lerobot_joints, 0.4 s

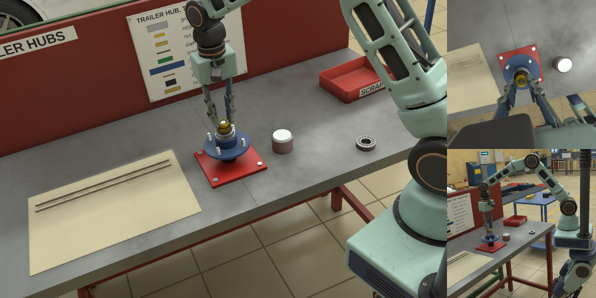R joints -11 31 0 88 0 61 26, 560 102 1006, 1 0 -100, -25 -97 0, 28. Torso joints 358. Base. Camera -215 567 1619, 68 -39 -62, -59 -80 -13
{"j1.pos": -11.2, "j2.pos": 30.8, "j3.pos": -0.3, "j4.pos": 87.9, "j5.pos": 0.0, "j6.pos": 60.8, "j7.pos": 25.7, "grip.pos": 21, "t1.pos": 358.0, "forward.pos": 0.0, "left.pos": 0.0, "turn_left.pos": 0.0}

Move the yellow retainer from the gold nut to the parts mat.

{"j1.pos": -11.8, "j2.pos": 29.9, "j3.pos": -0.2, "j4.pos": 85.4, "j5.pos": 0.0, "j6.pos": 64.2, "j7.pos": 26.3, "grip.pos": 0, "t1.pos": 358.2, "forward.pos": 0.1, "left.pos": 0.0, "turn_left.pos": 0.0}
